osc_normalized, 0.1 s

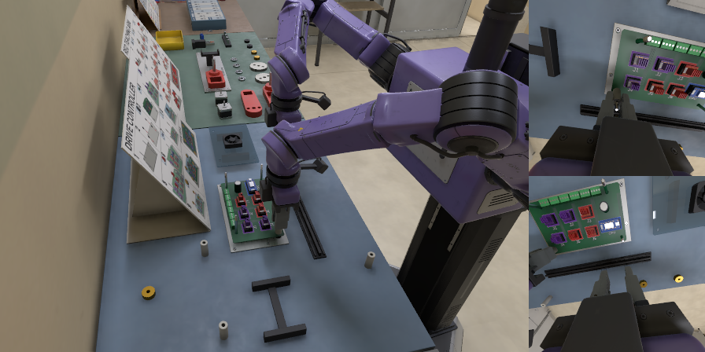R 400 -160 132, 0 0 -100, -10 -99 0, 30. L 463 -3 57, 0 0 -100, -10 -99 0, 15. Base. Camera 707 562 696, -26 -72 -64, -95 32 3

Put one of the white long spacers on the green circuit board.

[0.000, 0.000, 0.000, 0.000, 0.000, 0.000, 0.36, 0.000, -0.001, -0.003, 0.000, 0.000, 0.000, 0.40, 0.000, 0.000, 0.000]
